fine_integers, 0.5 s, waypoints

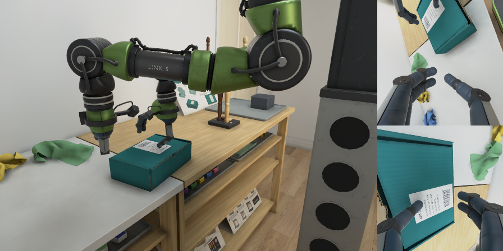R 438 89 122, 51 8 -85, 85 12 52, 66, tips 0 -42 145, 12 41 146, -12 41 146. L 394 302 188, 57 -36 -74, -63 39 -67, 14, tips 0 16 145, 12 -15 146, -12 -15 146. Base. Camera -152 657 436, 57 -75 -32, -80 -60 -1
43807,8923,12201,17836,20621,5798,6576,0,-4153,14489,1151,4143,14641,-1151,4122,14640,39369,30235,18823,-12869,23090,-8939,1395,0,1638,14480,1152,-1460,14624,-1152,-1476,14642,0,0,0

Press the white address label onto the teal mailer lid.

44212,9062,12090,17852,20642,5777,6562,0,-4180,14490,1151,4137,14639,-1151,4168,14636,39282,30171,18870,-12861,23086,-8945,1323,0,1553,14472,1152,-1421,14620,-1151,-1432,14655,-1,-20,0
